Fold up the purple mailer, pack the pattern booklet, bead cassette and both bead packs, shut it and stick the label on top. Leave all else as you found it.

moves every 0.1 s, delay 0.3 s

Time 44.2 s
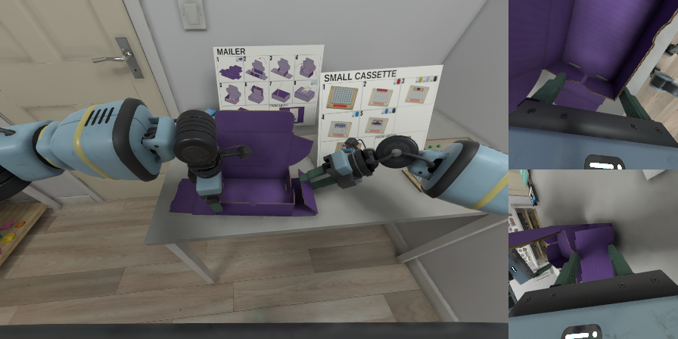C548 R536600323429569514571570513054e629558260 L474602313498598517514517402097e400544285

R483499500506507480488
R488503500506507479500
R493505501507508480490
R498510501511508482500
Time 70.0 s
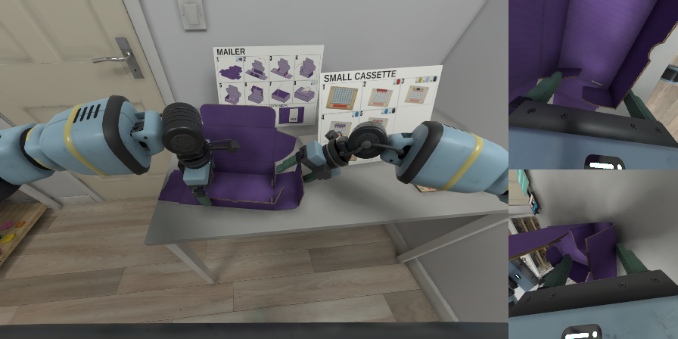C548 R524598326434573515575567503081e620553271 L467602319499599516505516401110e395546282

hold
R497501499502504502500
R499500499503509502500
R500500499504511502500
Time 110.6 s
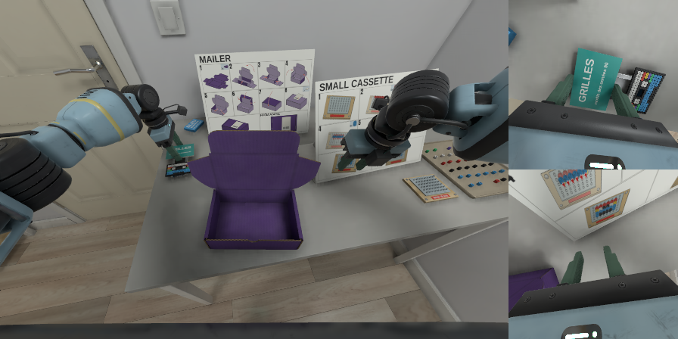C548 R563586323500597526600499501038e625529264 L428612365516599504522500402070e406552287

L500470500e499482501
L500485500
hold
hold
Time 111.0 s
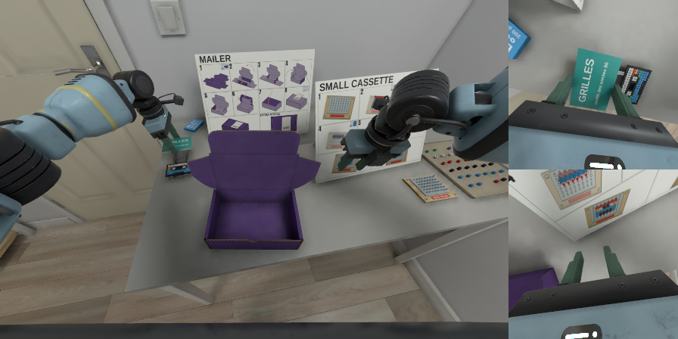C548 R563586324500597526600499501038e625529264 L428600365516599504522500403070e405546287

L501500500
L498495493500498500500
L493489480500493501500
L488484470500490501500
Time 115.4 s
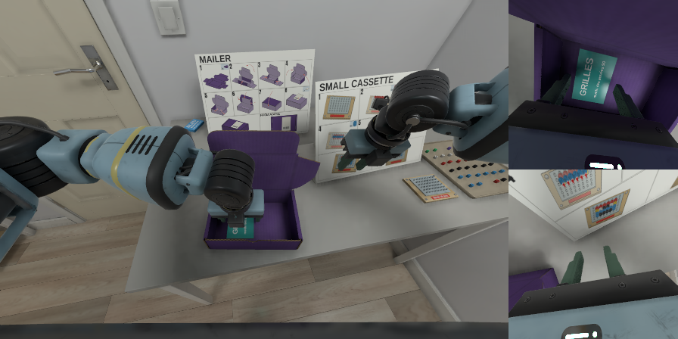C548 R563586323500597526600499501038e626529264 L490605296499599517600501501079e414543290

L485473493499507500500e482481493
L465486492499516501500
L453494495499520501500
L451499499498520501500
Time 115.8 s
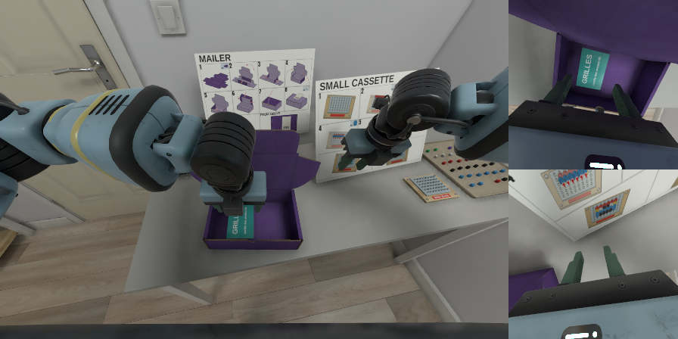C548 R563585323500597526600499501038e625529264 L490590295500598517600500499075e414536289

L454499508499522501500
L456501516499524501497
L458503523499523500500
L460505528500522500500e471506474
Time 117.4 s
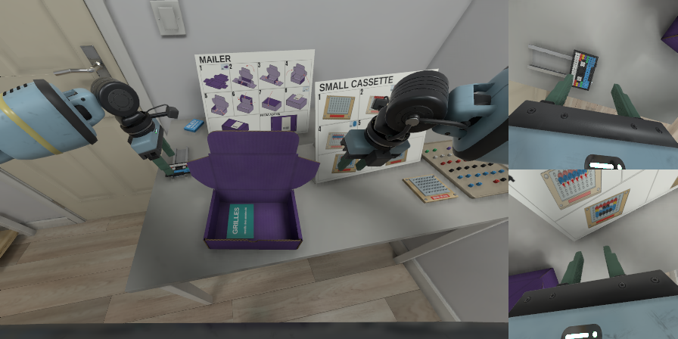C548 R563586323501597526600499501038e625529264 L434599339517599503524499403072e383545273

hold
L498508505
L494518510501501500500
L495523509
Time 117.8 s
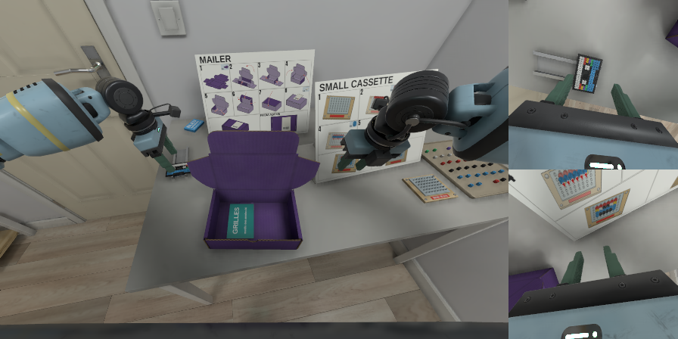C548 R563586324500597526600499501038e625529264 L434599340517599504523500403072e383545273

L500522504
L503518501
L503515501
L502509501
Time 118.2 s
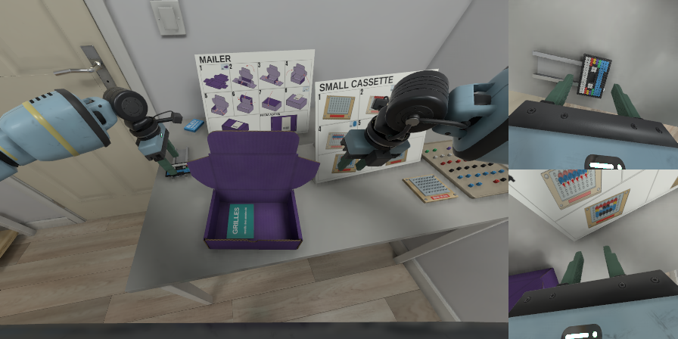C548 R563586323500597526600499501038e626529264 L433608343517599504522500402072e385549274

L501504500
hold
L500500499500500500496
hold
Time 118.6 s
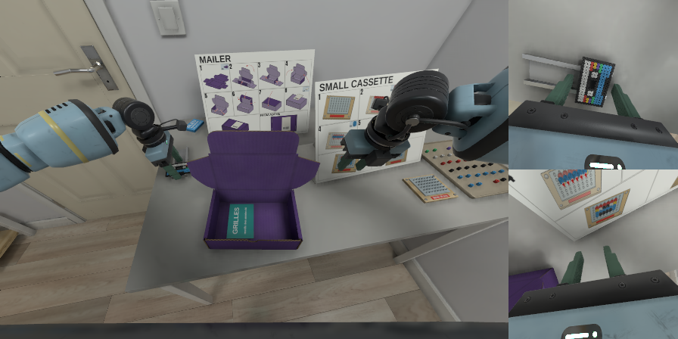C548 R563586323500597526600499501038e625529264 L434612343516599504522500403072e385551275

L500500500500500500496
hold
L500500500500500500496
hold
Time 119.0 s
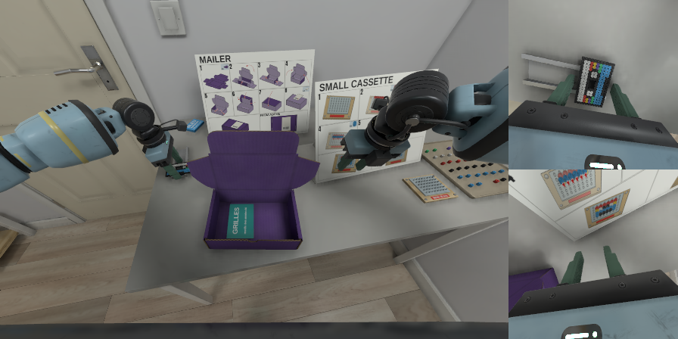C548 R563586323500597526600499501038e625529264 L434612343516599504522500403064e385551275

L500500500500500500496
hold
L500500500500500500496
hold
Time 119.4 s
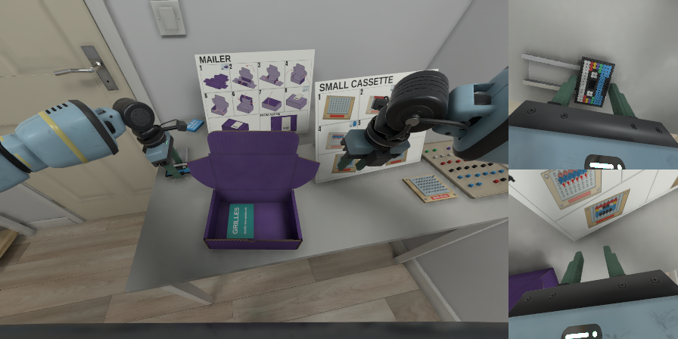C548 R563586323500597526600499501038e625529264 L434612343516599504522500403056e385551275

L500499500
L500494500
L500487500500500500496
L500476500
L500467500e498484499
L500474500e499485500
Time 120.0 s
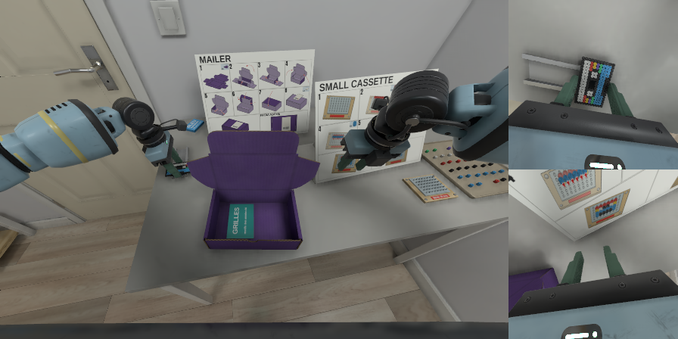C548 R563586323500597526600499501038e626529264 L434610343516599504522501403055e385550275

L500490499
hold
hold
R506485487 L496497479500492500500
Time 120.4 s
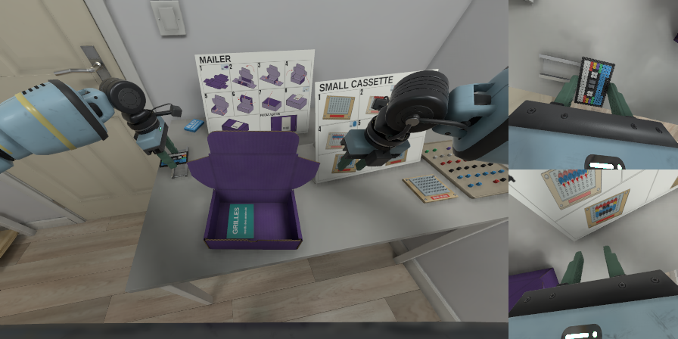C548 R563586323500597526600499501038e625529264 L434600343517599504522501403054e385545275

R511471475 L491495456500484501500
R513464469 L488493446500482501500
R513465470 L489493447499482500500
R513467472 L491495449498481500500e474494466
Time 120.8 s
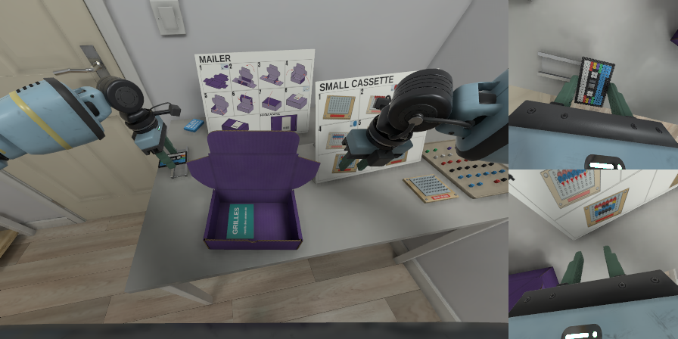C548 R565581319500597526600499501038e629528259 L433599336516599506530501405054e377544268

R513467471499500501500 L493495449498481501500e478493468
R513465470e511492475 L504493450499478501500
R513465470e510495478 L518493455499475500500
R513466471e508500483 L534494469499476500500
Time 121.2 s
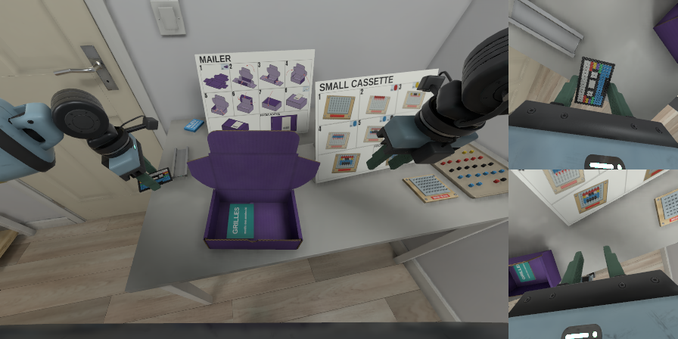C548 R571566307500596527600499501038e635525249 L429596313513599509556501417054e365542253

R514467471e507500483 L546496483499478500500
R514466471e506499484 L553495493500480499500
R513468472e504500488 L554495497501481499500
R507480483 L554496499501481499500
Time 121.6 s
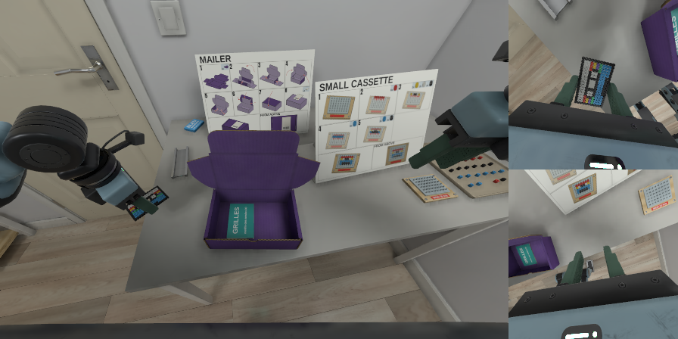C548 R577551294500596527600500501038e639525240 L439593297508599513581501442054e368540257

R503493495 L553496499501482499500
L553496500500482498500
R500500500 L553495499500482498500
L553496498501482499500
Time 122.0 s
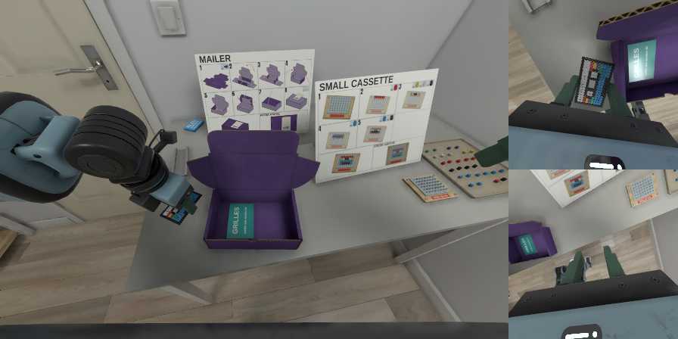C548 R581541284500596527600500501038e640524237 L460591296504599515593501464054e382538272

L549498499501483499500
L529509501501489499500
L508522503
L498530503
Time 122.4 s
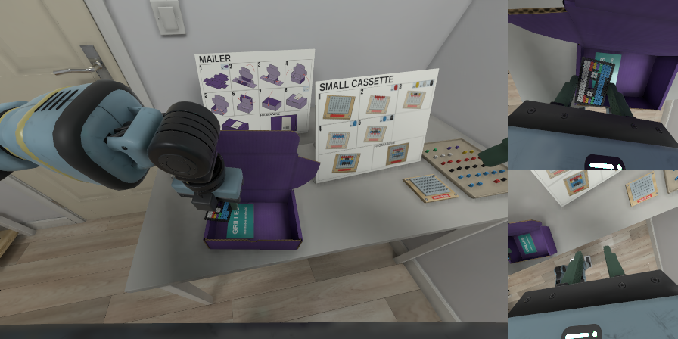C548 R581540284500597526600500501038e640524237 L483589296501599517600501491054e406536287

L497532502
L499532501e500514500
L500530500e501513500
R500500500 L500524500
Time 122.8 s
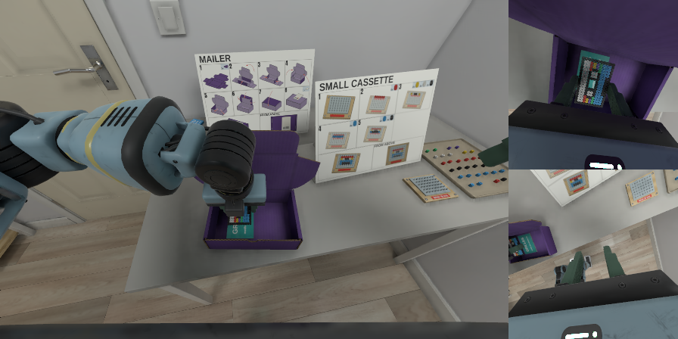C548 R581540284500597526600500501038e640524236 L490599297500598518600500501054e413543290

L500517500
L500509500
L500502500500500500510
L500502500499500500508
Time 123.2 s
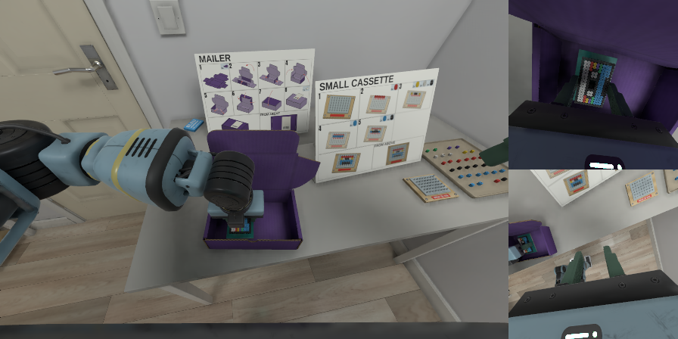C548 R581540284500597526600500501038e640524237 L490611297500598518600500501054e414548290

hold
hold
L500500500
L500489500
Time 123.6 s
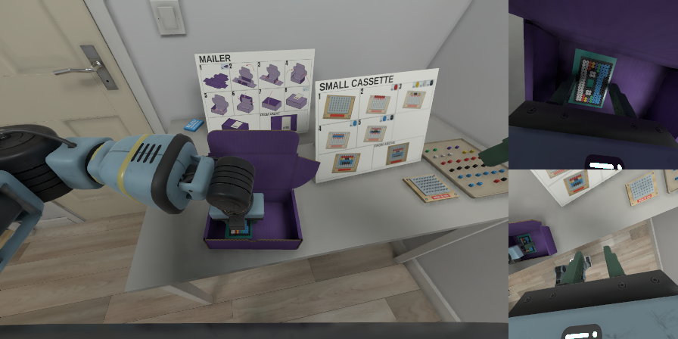C548 R581540284500597526600500501038e640524237 L490612297499598518600501501063e414548290

L500475500
L500468499
L501467497
L502465496e502478500
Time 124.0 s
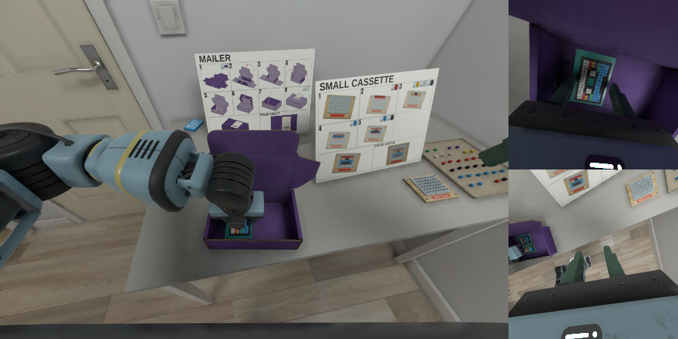C548 R581540284500597526600500501038e640524236 L490608297499598518600500501062e414548290

L498466496e499476498
L480476500501500500500e480484492
Re500504502 L460487506
L451492508501500500500
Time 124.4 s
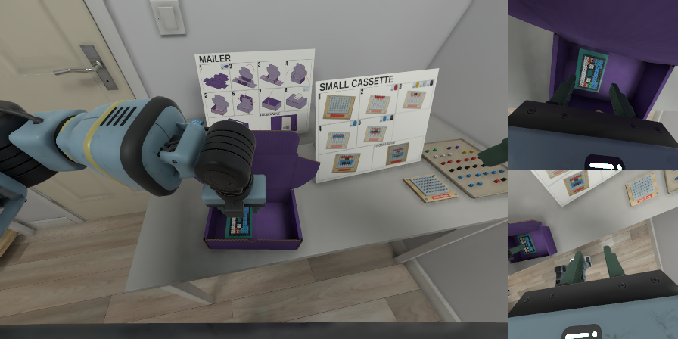C548 R581541284500597526600500501038e640524237 L490594296500598518600500501062e414540290

L451491507502500500500
L452490507e456494472
L451492508501500501500
L451492508501500501500
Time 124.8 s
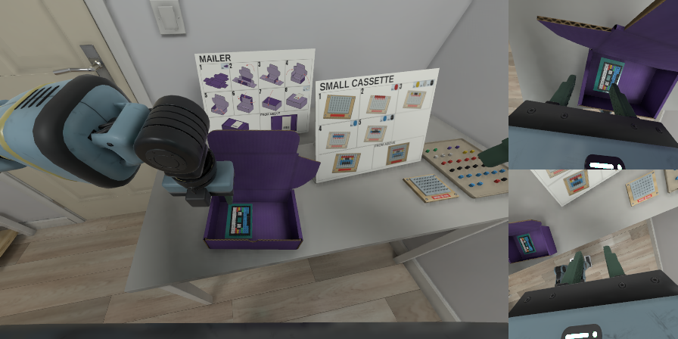C548 R581540284500597526600500501038e640524237 L471587298500598520600500501062e394536281

L451492507501500501500
L452491507
L452491508501500500500
L451491508502499500500e472500462
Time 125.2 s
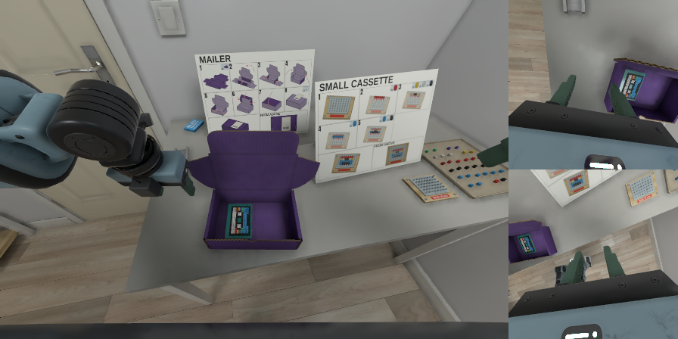C548 R581541284500597526600500501038e640525237 L449583301500598521600500501062e376536266

L451492507502499501500e477500463
L451491507e481502465
L451491508501500501500e484503468
L451491508e486503469
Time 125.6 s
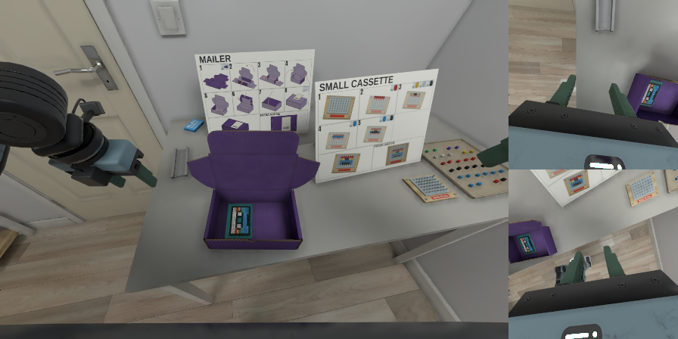C548 R581541284500597526600500501038e640525237 L428579304500597524600500501062e364537250

L452491507501500500500e489503472
L452491507502500500500e492502474
L455492507
L472495505501499501500
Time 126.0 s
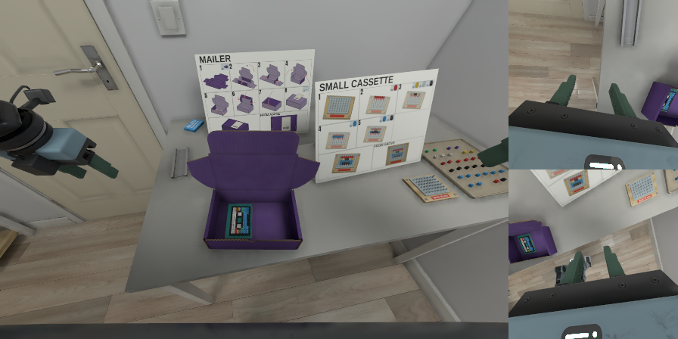C548 R581541284500597526600500501038e640525237 L406575308500597525600500501062e358538236

L491499502
hold
hold
hold
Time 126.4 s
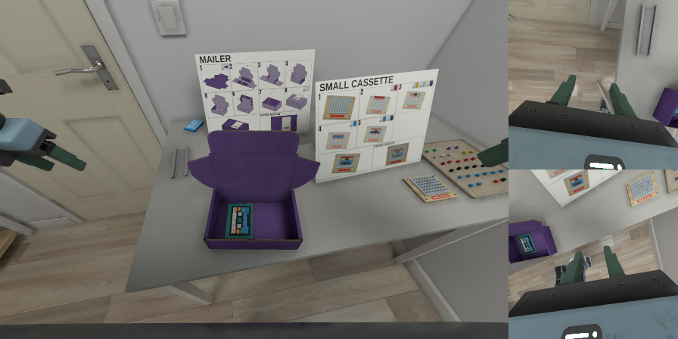C548 R581541284500597526600500501038e640525237 L393573310500596526600500501062e356538230

hold
hold
L501500499
hold
hold
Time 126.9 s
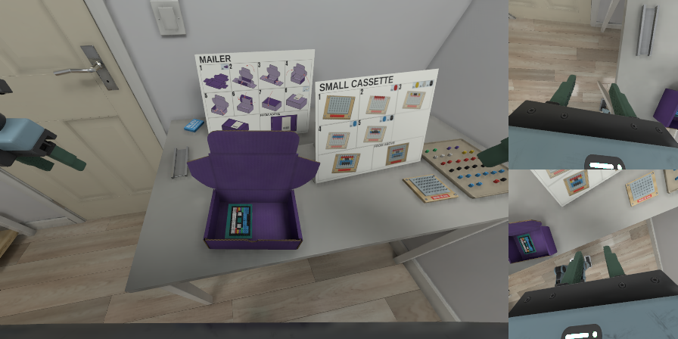C548 R581541284500597526600500501038e640525237 L394573310499596526600500501062e356538230

hold
B501499501
B505496502
B511491503
B517486505
B523481507
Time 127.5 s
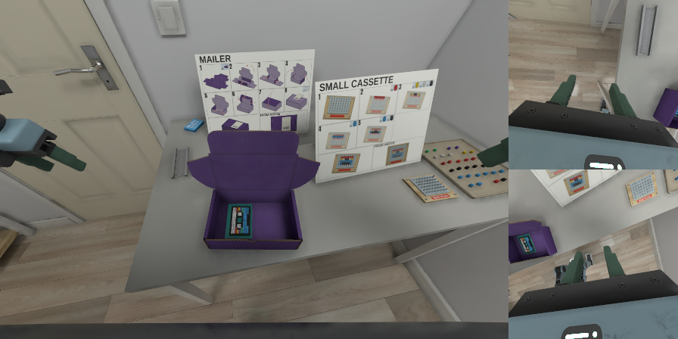C548 R581540284500597526600500501038e641525238 L394573309499596527600500501062e357538231

B528477509
B532474510
B535471511
B539469512
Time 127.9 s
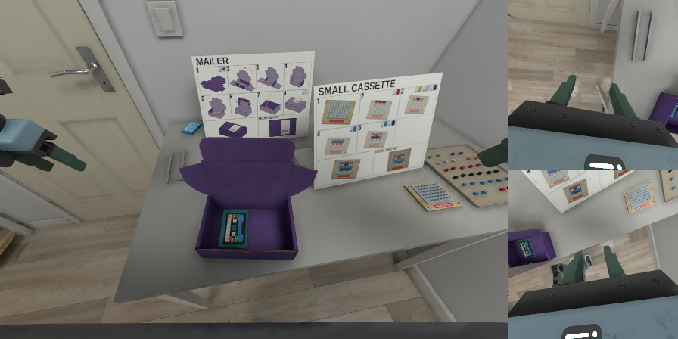C548 R581540284500596526600500501038e641525239 L394573309499596527600500501062e358539232

B542467513
B543465514
B544464514
B545464514
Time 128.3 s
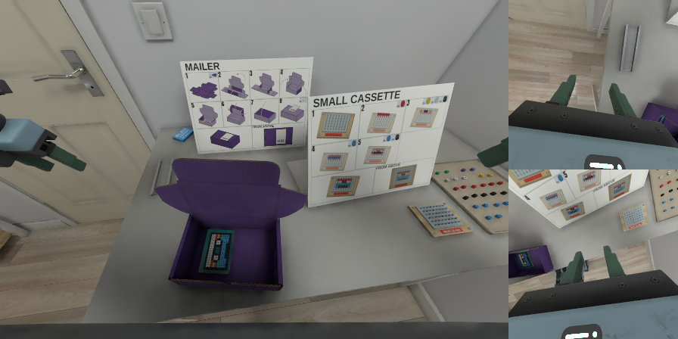C548 R581541284500597526600500501038e642525240 L394573309499596527600500501062e358539232

B544465514
B543465514
B541467513
B538469512
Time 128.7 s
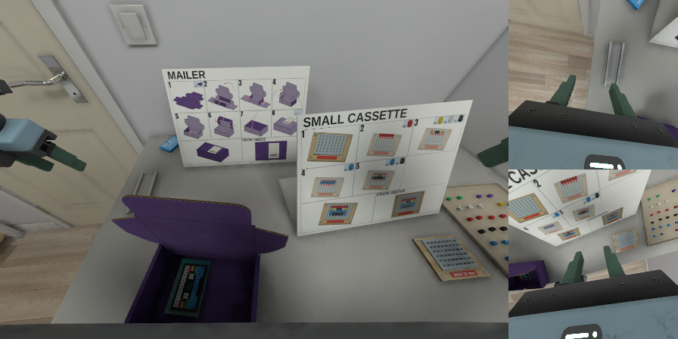C548 R581541284500597526600500501038e642525240 L394573309499596527600501501062e358538232

B534472511
B530476510
B526480508
B521483506
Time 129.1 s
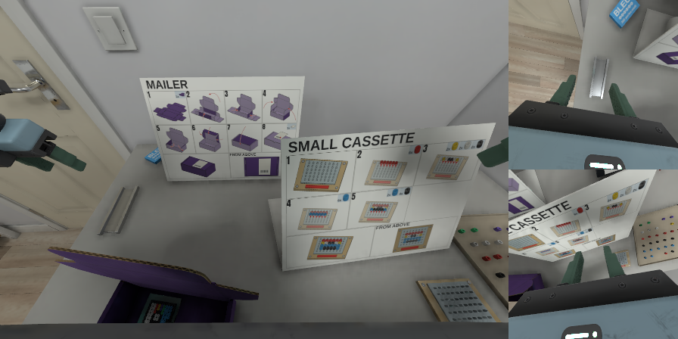C548 R581541284500597526600500501038e641524239 L394573309499596526600501501062e357538231

B515487505
B509492503
hold
hold
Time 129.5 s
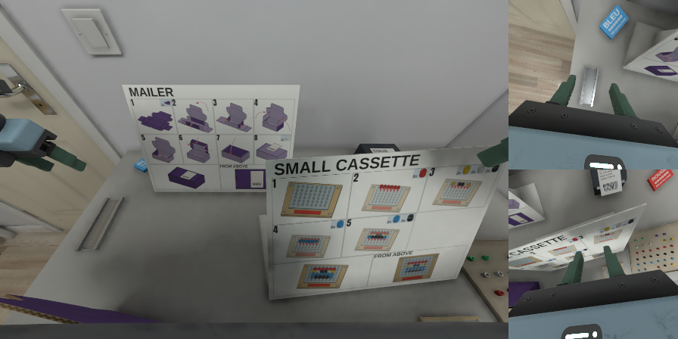C548 R581541284500597526600500501038e640524237 L394573309499596526600501501062e356538230

hold
hold
hold
hold
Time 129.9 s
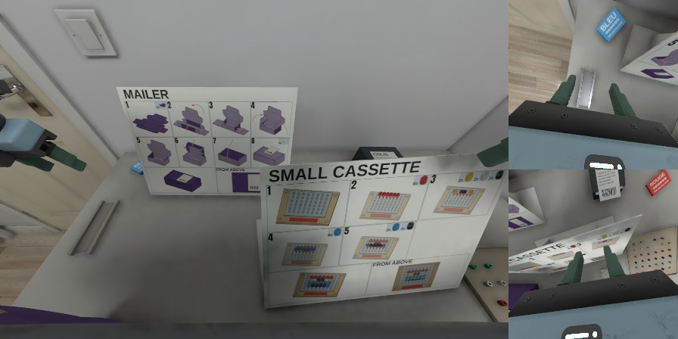C548 R581541284500597526600500501038e640525237 L394573309499596526600501501062e356538230

hold
R520503511499507500535 L487506516499505500511
R540506523498513501500 L476513533498511501500
R547508528498515502500 L476518540497513501500
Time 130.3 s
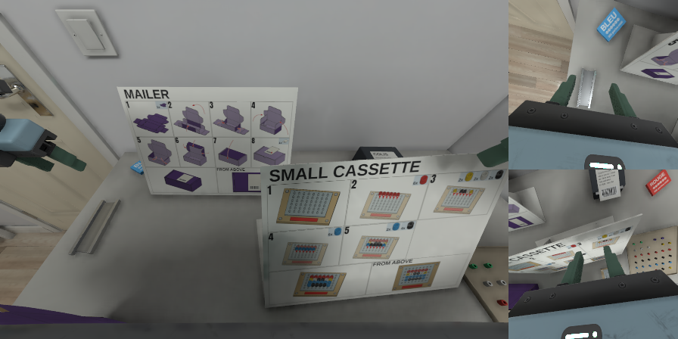C548 R581541284500597526600500501038e640525237 L394573309499596526600500501062e356538230

R547508527498516501500 L482520540497514501500
R546509526498516500500 L495524539498515501500
R545512526498516500500 L509528538498515501500
R544519525499516500500 L521529535498515500500e519504536
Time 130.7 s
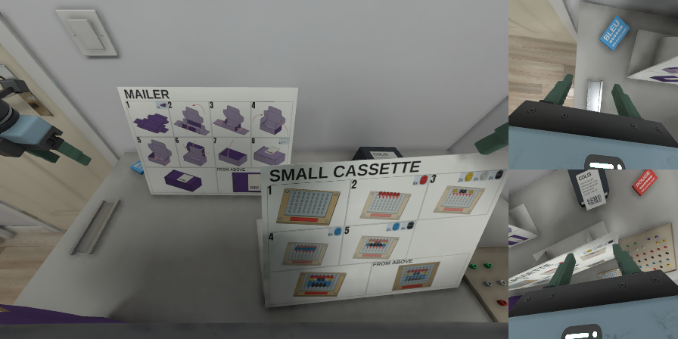C548 R597543294502597523598502483073e642530234 L385579322502597523599501486073e359540240

R542526524499517500500 L527529532499514500500
R538532521499517500500 L530529529499513501500
R534537519500516500500 L529528526498512501500
R531540518500516499500e500505499 L518517517499507500500
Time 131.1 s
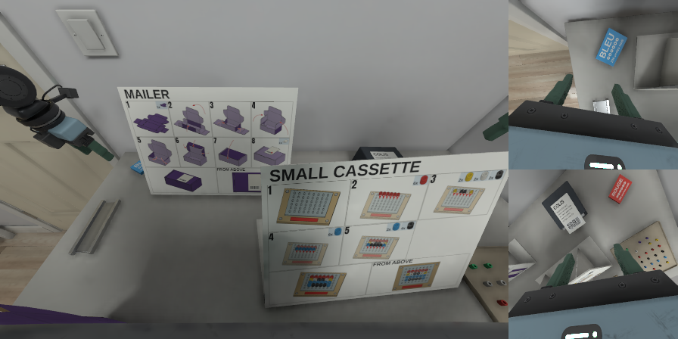C548 R616550305506598519591502459073e643533234 L389591338507598518593500464073e367542256

R530542516500516499500
R528541515500515499500
R528543516500515499500 L500499499501500500500
R529543517500516499500
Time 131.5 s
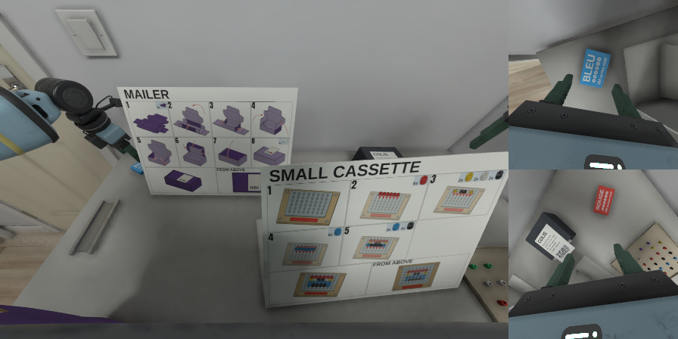C548 R631566313510598515579501438073e643535234 L399600347508599514587500452073e374545264

R529543517500516500500
R529542517500515500500
R527539516500514499500
R516524510500509499500
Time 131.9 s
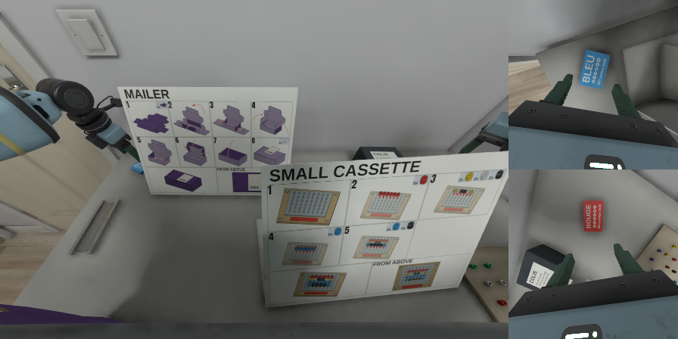C548 R643584321514598511562500421073e641539239 L399600347508598515587500451073e374545264

hold
R500500501
hold
R500502501 L500502501
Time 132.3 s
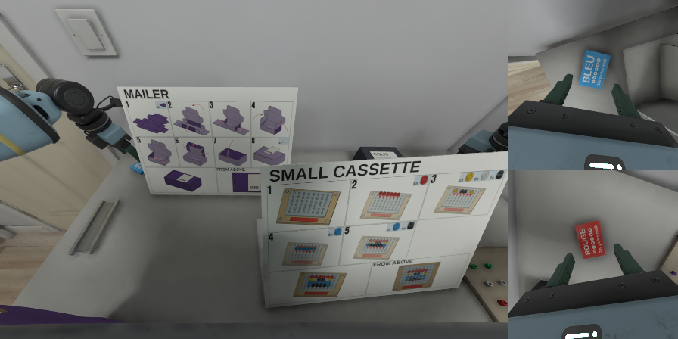C548 R652598326515599508548499412073e639541245 L399600347508598515587500451073e374545264

R501512503 L502511504
R503522505501501500500 L504521506
R504524505 L504524506
R503521504e497502507 L503521505
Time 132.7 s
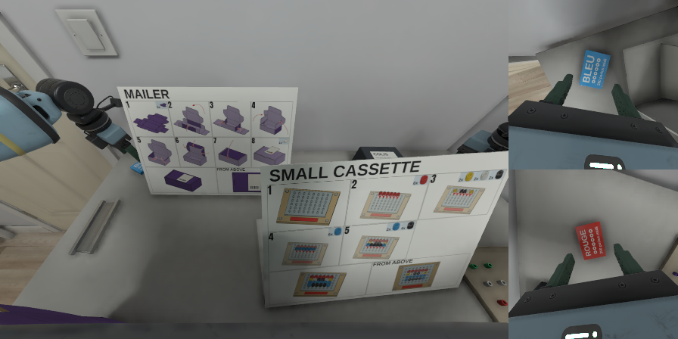C548 R653598327515598508548500412073e639542246 L399601347508598515587500452073e374546265

R502518502 L502518503
R502514501 L501515502
R502509500 L501509501
hold
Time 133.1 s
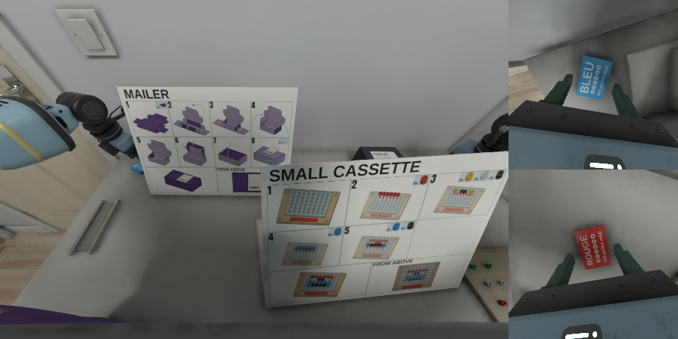C548 R654609329515598509547500412073e637544248 L400611350508598515587500451073e377550267

hold
R499500500500500500496 L500500500500500499496
hold
R500500500500500500496 L500500500500500500496
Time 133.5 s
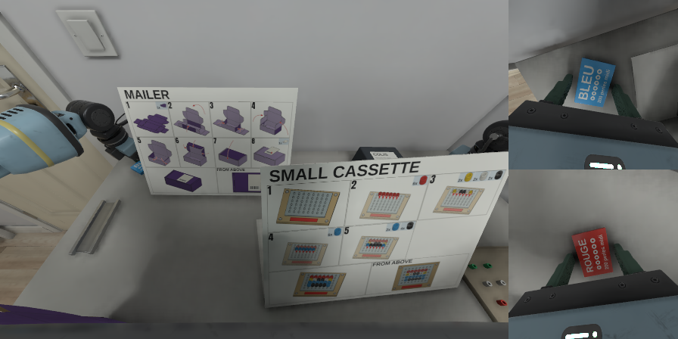C548 R655612329515598509547501412073e637545249 L401614350508598515587500451073e377551268

hold
R500500500500500500496 L500500500500500500496
hold
R500500500500500500496 L500500500500500500496
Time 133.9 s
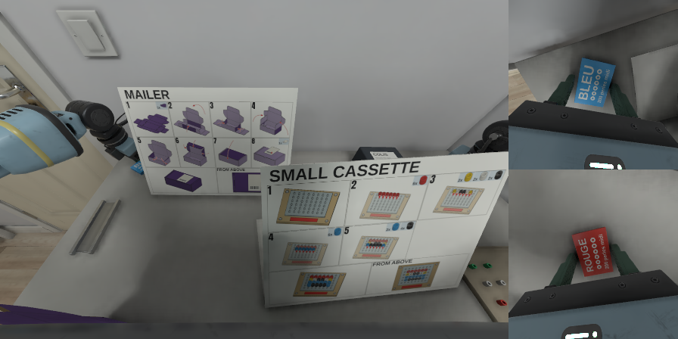C548 R654612329515598509547501412065e637545248 L401614350509598515587500451066e377551268

hold
R500500500500500500496 L500500500500500500496
hold
R500500500500500500496 L500500500500500500496
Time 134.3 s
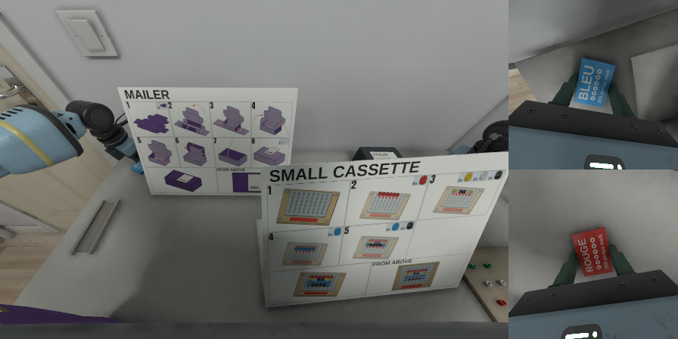C548 R654612329515598509547501412057e637545249 L401614350509598515587500451058e377551268

hold
R500498500 L500499500500500500496
R500493500500500500506 L500493500
R500485500 L500485500
R500473500 L500473500e498487499
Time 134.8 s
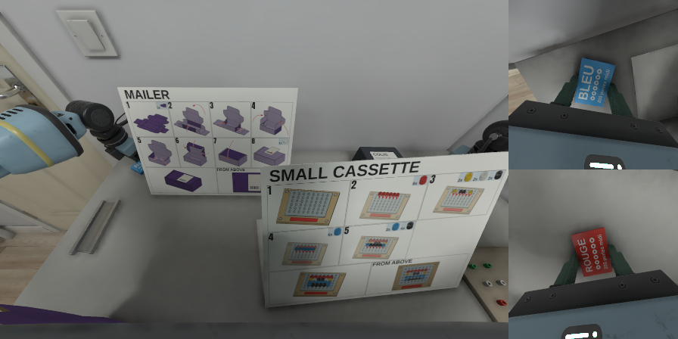C548 R654612329515598509547501412054e637545248 L401614350509598515587500451054e377551268

R500467500 L500466500e498483499
R500477500 L499476499
hold
hold
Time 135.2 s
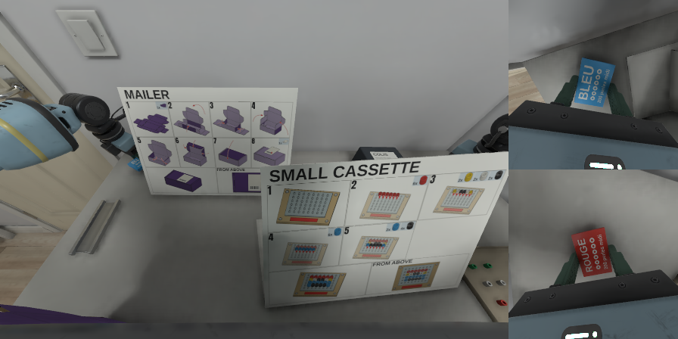C548 R654603329515598509547501412054e638542247 L401605350509598516587500451054e377546267

hold
R491484488501488500500 L486490487501495500500
R481468476501476499500 L472480473502489500500
R477460470502472499500 L466475465502487500500
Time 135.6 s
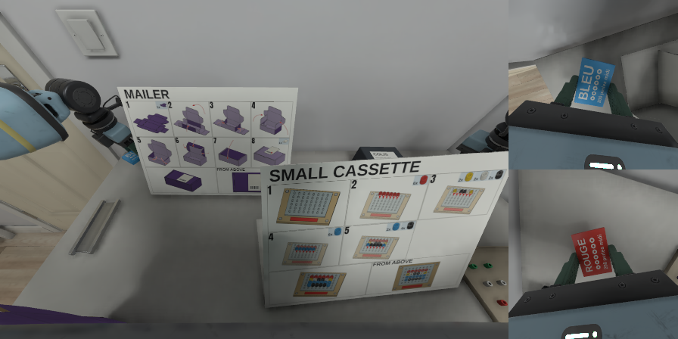C548 R654599329515598509547500412054e638541247 L401601350509598515587500451054e376545267

R476462471502472500500 L470476465501487500500
R477464473501471500500 L479475464501486499500
R478464473501471499500 L489472461502485499500
R477463472501472499500 L502472460502486499500
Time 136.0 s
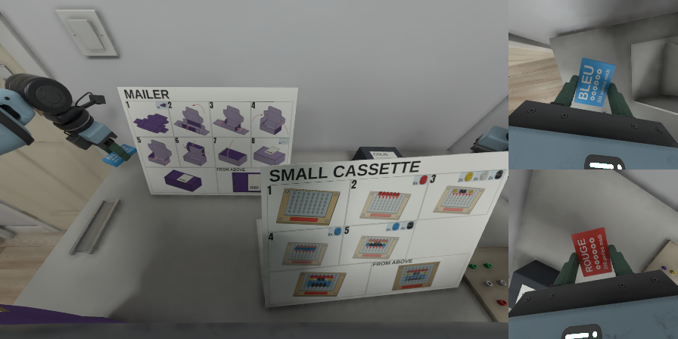C548 R647586319513598517574502432054e644540232 L389593339506598519594501466054e365542252

R477462471501471500500 L514473461502487499500
R477463472501471500500 L522474463502487499500
R479466474501473500500 L524476466501488499500
R487478484501483500500 L516486479500493499500
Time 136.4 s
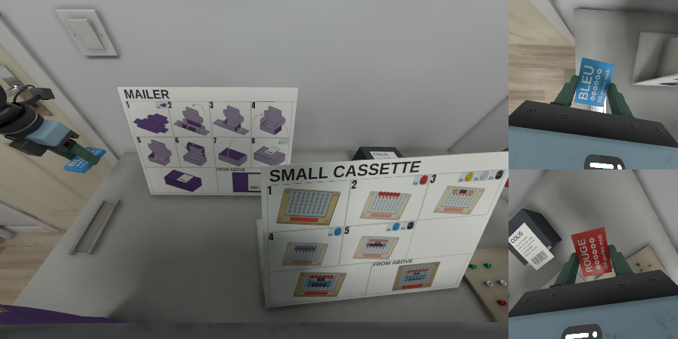C548 R637570306507597524595501470054e646540220 L387581322503597524599501487054e358540236

R495492494500494500500
L501500500
L500500501500500500500
R500500500
